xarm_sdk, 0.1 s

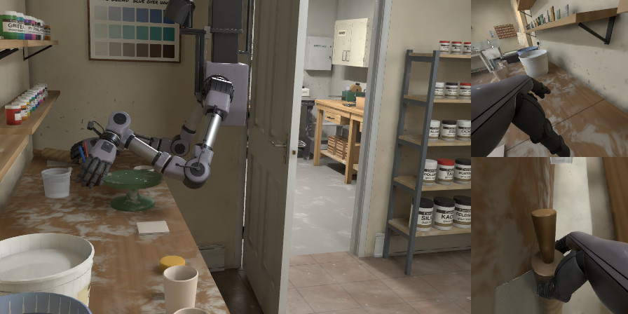R 670 -311 35, 70 -33 -64, 53 84 14, 53, tips 14 14 124, 24 81 126, 5 83 125, -13 77 121, -34 76 109. L 491 539 176, 45 10 -89, 4 -100 -9, 96, tips 15 12 123, 26 -105 124, 5 -106 125, -16 -106 122, -40 -102 103. Base. Camera 205 2080 605, -13 -97 -22, -99 12 4
right.set_servo_cartesian([670.0, -311.4, 35.4, 167.5, 49.4, 138.2])
right.set_gripper_position(467)
right.move_thumb(13.9, 14.1, 124.4)
right.move_index(23.5, 80.7, 125.7)
right.move_middle(5.0, 82.9, 125.5)
right.move_ring(-13.5, 76.9, 121.4)
right.move_little(-34.2, 76.2, 109.2)
left.set_servo_cartesian([490.8, 539.2, 176.3, -174.2, -26.9, -0.2])
left.set_gripper_position(850)
left.move_thumb(15.0, 12.0, 123.1)
left.move_index(25.9, -105.5, 124.4)
left.move_middle(5.0, -106.2, 125.3)
left.move_ring(-16.1, -106.4, 121.7)
left.move_little(-39.7, -102.0, 103.2)
base.move(0.0, 0.0, 0.0)

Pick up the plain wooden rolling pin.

right.set_servo_cartesian([668.3, -312.8, 30.2, 168.1, 49.2, 138.7])
right.set_gripper_position(333)
right.move_thumb(18.5, 53.5, 112.5)
right.move_index(21.6, 58.7, 121.5)
right.move_middle(5.0, 69.5, 123.2)
right.move_ring(-13.3, 71.6, 120.9)
right.move_little(-34.6, 76.5, 109.2)
left.set_servo_cartesian([490.8, 539.3, 176.6, -174.2, -26.9, -0.1])
left.move_thumb(15.0, 11.9, 123.1)
left.move_index(25.9, -105.4, 124.4)
